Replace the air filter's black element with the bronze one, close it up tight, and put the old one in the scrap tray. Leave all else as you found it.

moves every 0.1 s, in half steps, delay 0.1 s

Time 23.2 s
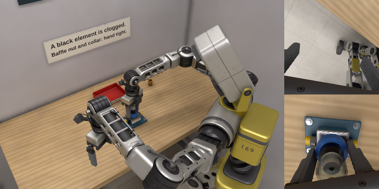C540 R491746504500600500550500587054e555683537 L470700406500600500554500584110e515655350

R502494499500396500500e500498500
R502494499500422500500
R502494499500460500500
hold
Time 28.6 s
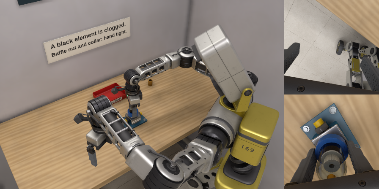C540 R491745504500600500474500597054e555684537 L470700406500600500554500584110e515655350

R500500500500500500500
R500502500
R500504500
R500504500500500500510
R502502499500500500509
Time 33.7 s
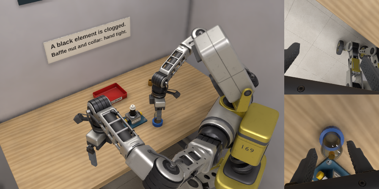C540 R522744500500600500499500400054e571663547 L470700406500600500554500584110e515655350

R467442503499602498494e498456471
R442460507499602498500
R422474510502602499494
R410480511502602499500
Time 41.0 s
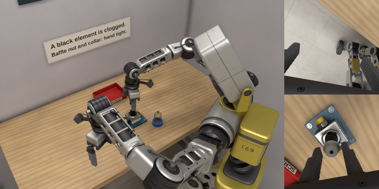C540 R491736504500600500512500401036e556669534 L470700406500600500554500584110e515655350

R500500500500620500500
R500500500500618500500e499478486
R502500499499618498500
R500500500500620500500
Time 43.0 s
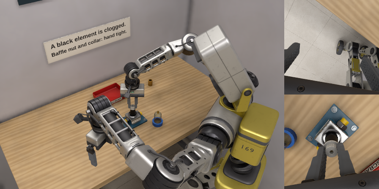C540 R491736504500600500401500489021e556661528 L470700406500600500554500584110e515655350

R502500499499378498500
R502500499499378498500
R502500499500378500500
R502500499500378500500e500516510
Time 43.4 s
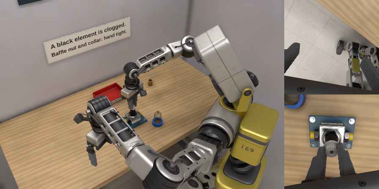C540 R491736504500600500446500416021e556666532 L470700406500600500554500584110e515655350

R502500499500378500500
R502500499500378500500
R502500499500378500500
R502500499500378500500
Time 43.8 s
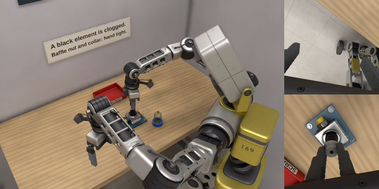C540 R491736504500600500532500405021e556670534 L470700406500600500554500584110e515655350

R502500499500376500500e501508504
R502500499500376500500
R502500499500378500500
R502500499500378500500
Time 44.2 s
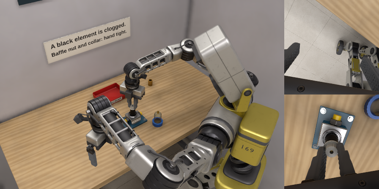C540 R491736504500600500594500467021e556672535 L470700406500600500554500584110e515655350

R502500499500378500500
R502500499500378500500
R502498499499378498500
R502498499499378498500
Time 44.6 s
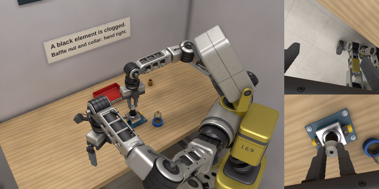C540 R491736504500600500585500553021e556675536 L470700406500600500554500584110e515655350

R502498499500378500500e502504503
R502496499500378500500
R502496499500388500500
R502494499500402500500
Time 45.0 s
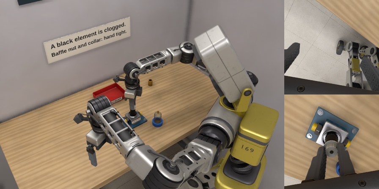C540 R491736504500600500513500599021e556677536 L470700406500600500554500584110e515655350

R502494499500436500500
R502494499500472500500
hold
hold
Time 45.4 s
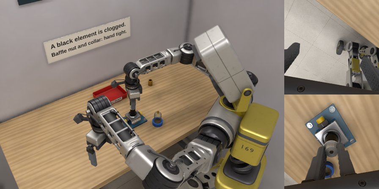C540 R491736504500600500475500597021e556679537 L470700406500600500554500584110e515655350

R502500499
hold
hold
hold
R500500500
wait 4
R500500500500500500514
hold
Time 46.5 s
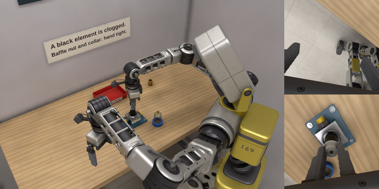C540 R491736504500600500474500597021e555679537 L470700406500600500554500584110e515655350

hold
hold
R500500500500524500500
R500498500499570498500
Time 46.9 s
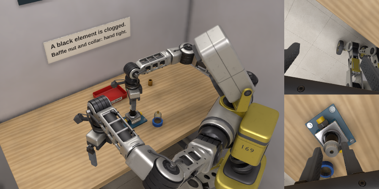C540 R491736504500600500476500597035e555679537 L470700406500600500554500584110e515655350

R502498499499606498500
R500500500500618500500
R500502500500620500500
R500500500500620500500
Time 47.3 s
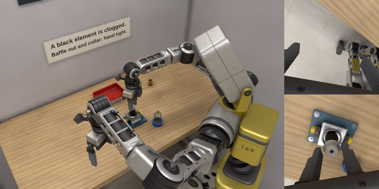C540 R491736504500600500550500586035e556678536 L470700406500600500554500584110e515655350

R500500500500620500500e503482498
R500500500500620500500
R500500500500620500500
R500500500500622500500
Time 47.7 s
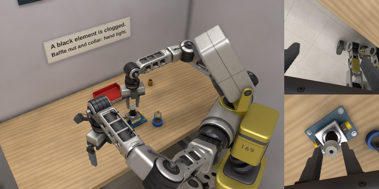C540 R491736504500600500599500515035e556675536 L470700406500600500554500584110e515655350

R500500500500622500500
R500500500500620500500
R502500499499620498500
R500500500500620500500
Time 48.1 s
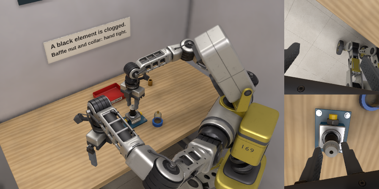C540 R491736504500600500573500432035e556673535 L470700406500600500554500584110e515655350

R500500500500620500500e500478490
R500500500500620500500
R500500500500620500500
R500500500500620500500
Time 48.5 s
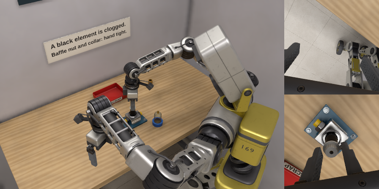C540 R491736504500600500492500400035e556669534 L470700406500600500554500584110e515655350

R500500500500620500500
R500500500499620498500
R500500500499620498500
R500498500500622500500
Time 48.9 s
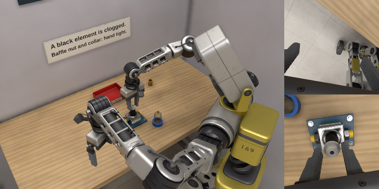C540 R491736504500600499417500444035e556666532 L470700406500600500554500584110e515655350

R500500500502622499500e501476482
R500500500502620499500
R500500500500614500500
R500500500500604500500
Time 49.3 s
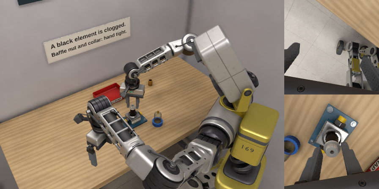C540 R491736504500600500404500529035e556662528 L470700406500600500554500584110e515655350

R500500500500578500480
R499500498500538500500
R500500500
hold
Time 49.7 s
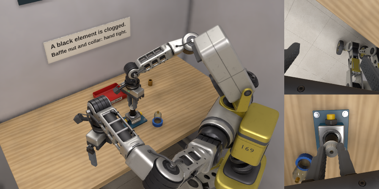C540 R491736504500600500427500569021e556659526 L470700406500600500554500584110e515655350

R502500499500478500500
R502500499500430500492
R502500499499394498500
R502500499499382498500
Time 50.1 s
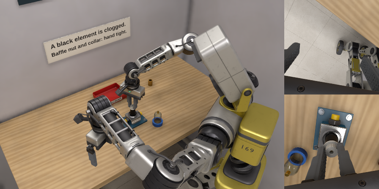C540 R491736504500600500409500541021e556660527 L470700406500600500554500584110e515655350

R502500499500380500500
R502500499500378500500
R502500499500378500500
R500500500500380500500e500514510
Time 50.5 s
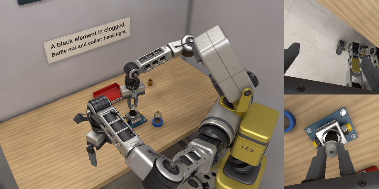C540 R491736504500600500411500454021e556665531 L470700406500600500554500584110e515655350

R500500500500380500500
R500500500500380500500
R500500500500380500500
R500500500500380500500
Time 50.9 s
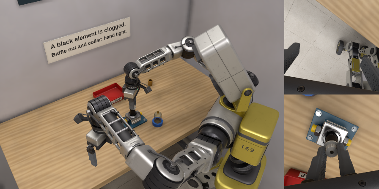C540 R491736504500600500480500402021e556668533 L470700406500600500554500584110e515655350

R500500500500380500500
R502500499500380500500
R502500499500380500500
R502500499500378500500e500508503
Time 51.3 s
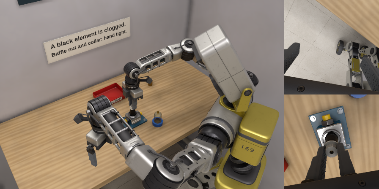C540 R491736504500600500564500423021e556672535 L470700406500600500554500584110e515655350

R502500499500378500500
R502500499500380500500
R502500499500380500500
R502500499500380500500
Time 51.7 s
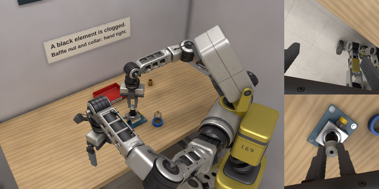C540 R491736504500600500600500502021e556675536 L470700406500600500554500584110e515655350

R502500499500380500500
R502498499500378500500
R502498499500378500500
R502496499500380500500e501502502
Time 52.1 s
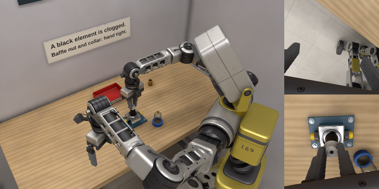C540 R491736504500600500560500580021e556677536 L470700406500600500554500584110e515655350

R502496499500386500500
R502494499500396500500
R502494499500422500500
R502494499500460500500
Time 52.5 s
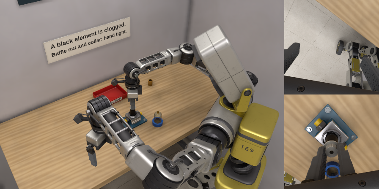C540 R491736504500600500485500599021e556679537 L470700406500600500554500584110e515655350

hold
hold
R502500499500500500500
hold
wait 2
